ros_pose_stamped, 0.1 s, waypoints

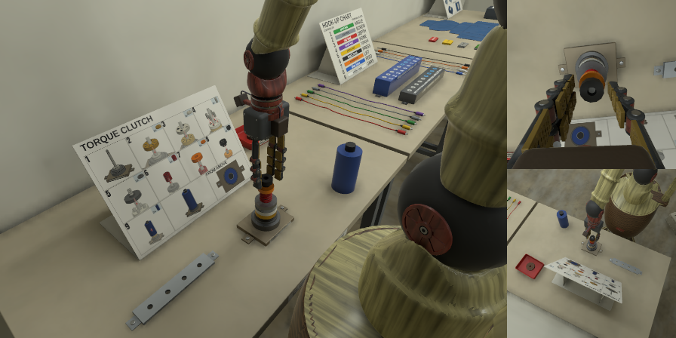R 414 -135 164, 0 0 -100, 7 100 0, 46. Base. Camera 31 339 638, 53 -60 -60, -76 -65 -2
pose: {position: {x: 0.4141, y: -0.1355, z: 0.1640}, orientation: {x: 0.036, y: 0.999, z: -0.001, w: 0.001}}
gripper: {position: 0.0462}
base: {forward: 0.0000, left: 0.0000, turn_left: 0.000}

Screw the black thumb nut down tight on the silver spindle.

pose: {position: {x: 0.4139, y: -0.1354, z: 0.1640}, orientation: {x: -0.101, y: 0.995, z: -0.001, w: 0.000}}
gripper: {position: 0.0433}
base: {forward: 0.0006, left: -0.0005, turn_left: 0.000}
